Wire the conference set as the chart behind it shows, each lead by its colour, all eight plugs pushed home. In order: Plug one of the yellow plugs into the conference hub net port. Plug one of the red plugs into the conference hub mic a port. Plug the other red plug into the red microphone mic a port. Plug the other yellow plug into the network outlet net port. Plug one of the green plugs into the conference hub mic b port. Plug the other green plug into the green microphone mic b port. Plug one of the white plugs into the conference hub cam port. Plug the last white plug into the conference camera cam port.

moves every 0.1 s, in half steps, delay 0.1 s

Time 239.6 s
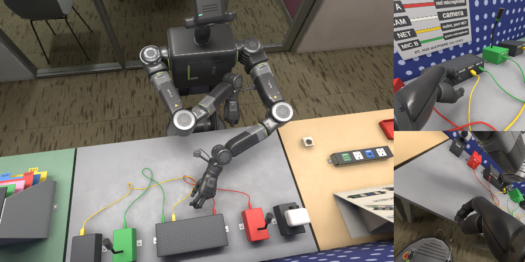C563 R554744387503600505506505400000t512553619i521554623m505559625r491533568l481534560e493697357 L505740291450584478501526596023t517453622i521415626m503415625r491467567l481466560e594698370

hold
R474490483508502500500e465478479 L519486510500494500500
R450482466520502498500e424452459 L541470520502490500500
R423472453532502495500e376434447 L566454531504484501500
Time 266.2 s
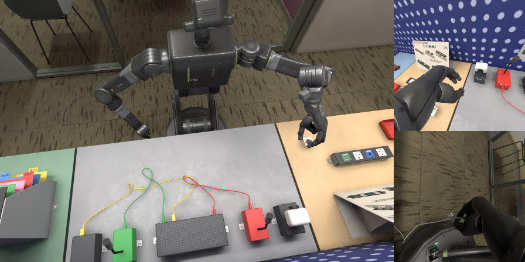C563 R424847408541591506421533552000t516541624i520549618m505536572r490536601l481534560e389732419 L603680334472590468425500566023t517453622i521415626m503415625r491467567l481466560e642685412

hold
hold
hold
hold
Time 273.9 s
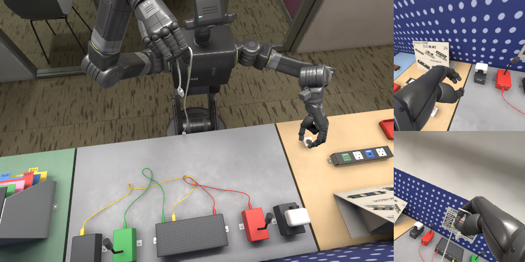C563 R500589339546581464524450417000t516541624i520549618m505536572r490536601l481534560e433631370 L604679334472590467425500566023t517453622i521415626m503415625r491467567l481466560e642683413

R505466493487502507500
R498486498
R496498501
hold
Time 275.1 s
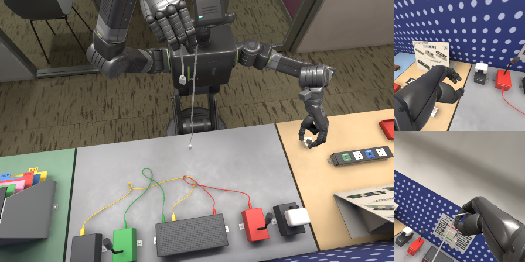C563 R502581337541580456526443422000t516541624i520549618m505536572r490536601l481534560e438625374 L604679334472590467425500566023t517453622i521415626m503415625r491467567l481466560e642683413

hold
hold
hold
hold
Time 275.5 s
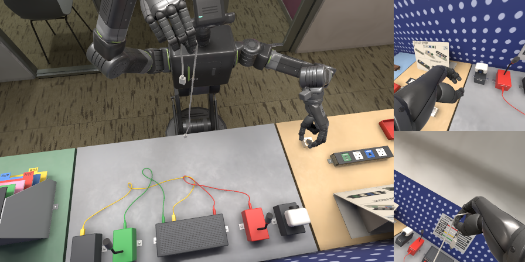C563 R502581337541580456526443422000t516541624i520549618m505536572r490536601l481534560e438625374 L604679334472590467425500566023t517453622i521415626m503415625r491467567l481466560e642683413

hold
hold
hold
hold
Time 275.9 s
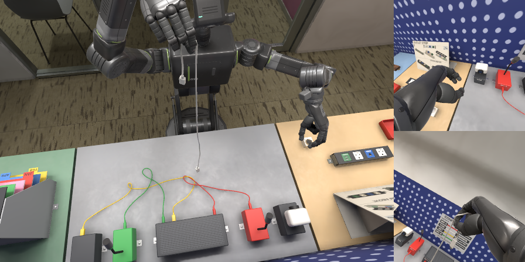C563 R502581337541580456526443422000t516541624i520549618m505536572r490536601l481534560e438625374 L604679334472590467425500566023t517453622i521415626m503415625r491467567l481466560e642683413

hold
hold
hold
hold
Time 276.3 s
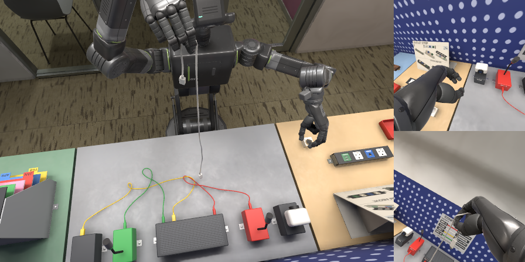C563 R502581337541580456526443422000t516541624i520549618m505536572r490536601l481534560e438625374 L604679334472590467425500566023t517453622i521415626m503415625r491467567l481466560e642683413

hold
hold
hold
hold
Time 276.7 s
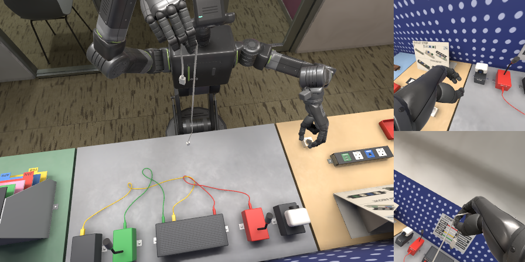C563 R502581337541580456526443422000t516541624i520549618m505536572r490536601l481534560e438625374 L604679334472590467425500566023t517453622i521415626m503415625r491467567l481466560e642683413

hold
hold
hold
hold
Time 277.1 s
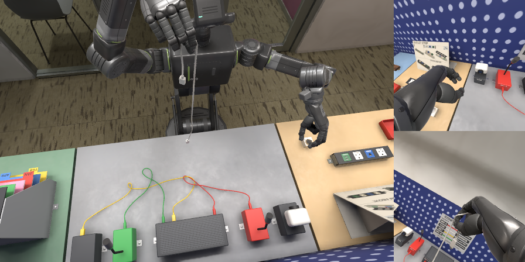C563 R502581337541580456526443422000t516541624i520549618m505536572r490536601l481534560e438625374 L604679334472590467425500566023t517453622i521415626m503415625r491467567l481466560e642683413

hold
hold
hold
hold
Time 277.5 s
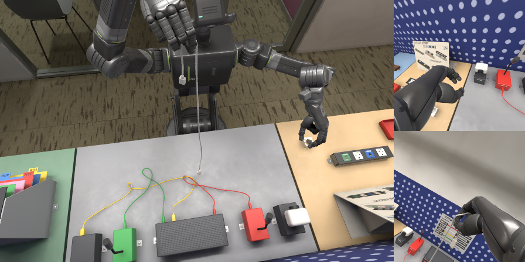C563 R502581337541580456526443422000t516541624i520549618m505536572r490536601l481534560e438625374 L604679334472590467425500566023t517453622i521415626m503415625r491467567l481466560e642683413

hold
hold
hold
hold
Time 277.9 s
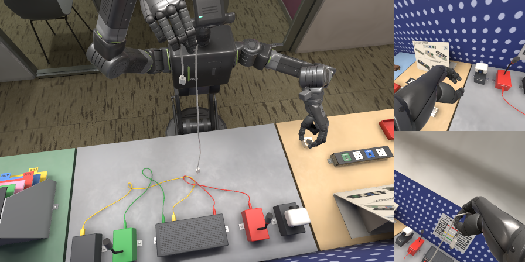C563 R502581337541580456526443422000t516541624i520549618m505536572r490536601l481534560e438625374 L604679334472590467425500566023t517453622i521415626m503415625r491467567l481466560e642683413

hold
hold
hold
hold
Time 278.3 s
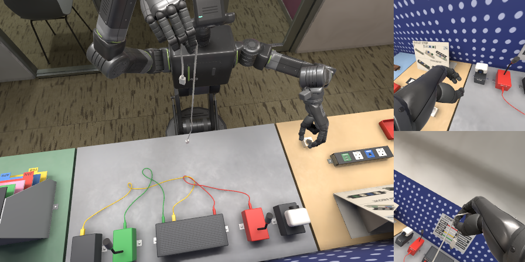C563 R502581337541580456526443422000t516541624i520549618m505536572r490536601l481534560e438625374 L604679334472590467425500566023t517453622i521415626m503415625r491467567l481466560e642683413

hold
hold
hold
hold
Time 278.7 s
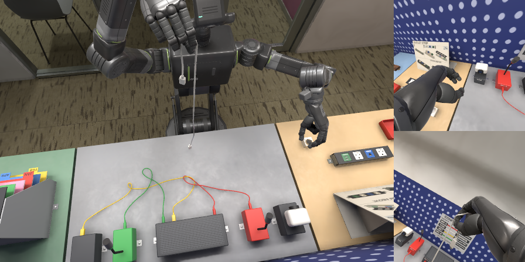C563 R502581337541580456526443422000t516541624i520549618m505536572r490536601l481534560e438625374 L604679334472590467425500566023t517453622i521415626m503415625r491467567l481466560e642683413

hold
hold
hold
hold
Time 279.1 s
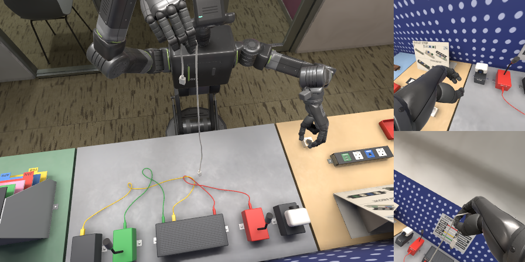C563 R502581337541580456526443422000t516541624i520549618m505536572r490536601l481534560e438625374 L604679334472590467425500566023t517453622i521415626m503415625r491467567l481466560e642683413

hold
hold
hold
hold
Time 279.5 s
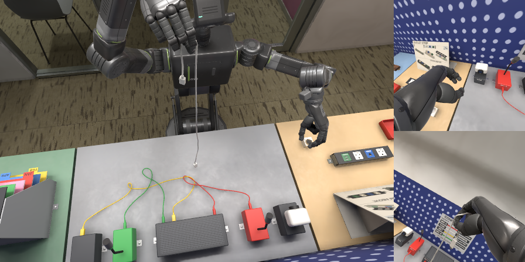C563 R502581337541580456526443422000t516541624i520549618m505536572r490536601l481534560e438625374 L604679334472590467425500566023t517453622i521415626m503415625r491467567l481466560e642683413

hold
hold
hold
hold
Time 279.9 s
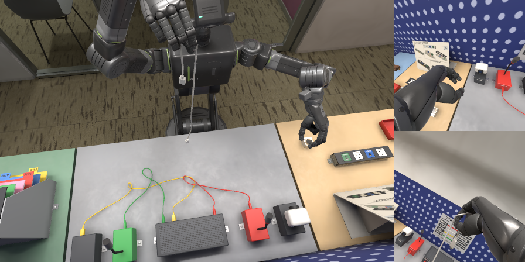C563 R502581337541580456526443422000t516541624i520549618m505536572r490536601l481534560e438625374 L604679334472590467425500566023t517453622i521415626m503415625r491467567l481466560e642683413

hold
hold
hold
hold
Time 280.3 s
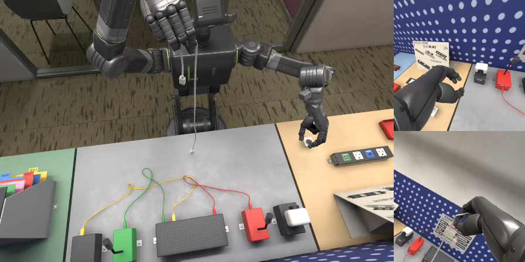C563 R502581337541580456526443422000t516541624i520549618m505536572r490536601l481534560e438625374 L604679334472590467425500566023t517453622i521415626m503415625r491467567l481466560e642683413

hold
hold
hold
hold
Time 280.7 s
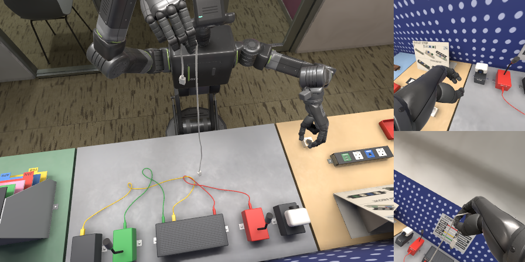C563 R502581337541580456526443422000t516541624i520549618m505536572r490536601l481534560e438625374 L604679334472590467425500566023t517453622i521415626m503415625r491467567l481466560e642683413

hold
hold
hold
hold
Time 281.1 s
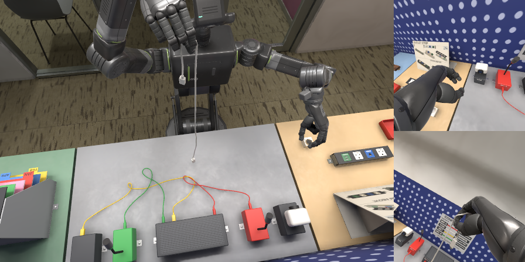C563 R502581337541580456526443422000t516541624i520549618m505536572r490536601l481534560e438625374 L604679334472590467425500566023t517453622i521415626m503415625r491467567l481466560e642683413

hold
hold
hold
hold
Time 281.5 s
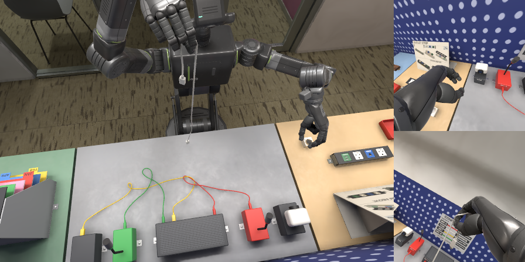C563 R502581337541580456526443422000t516541624i520549618m505536572r490536601l481534560e438625374 L604679334472590467425500566023t517453622i521415626m503415625r491467567l481466560e642683413

hold
hold
hold
hold
